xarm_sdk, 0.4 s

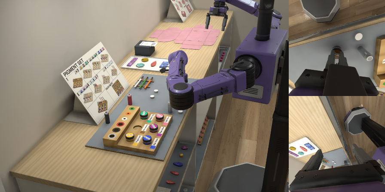R 398 -394 236, 3 39 -92, -100 6 0, 94. L 392 177 51, 1 0 -100, 29 96 1, 16. Base. Camera -207 1497 885, 45 -75 -49, -87 -49 -6
right.set_servo_cartesian([398.0, -394.2, 235.6, -179.8, 22.9, -93.4])
right.set_gripper_position(850)
left.set_servo_cartesian([391.7, 177.0, 50.8, 179.7, 0.5, 163.2])
left.set_gripper_position(144)
base.move(0.0, 0.0, 0.0)

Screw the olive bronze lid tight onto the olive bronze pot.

right.set_servo_cartesian([400.8, -393.3, 235.8, -179.9, 22.8, -93.4])
left.set_servo_cartesian([391.6, 177.9, 37.5, 180.0, -0.1, 105.5])
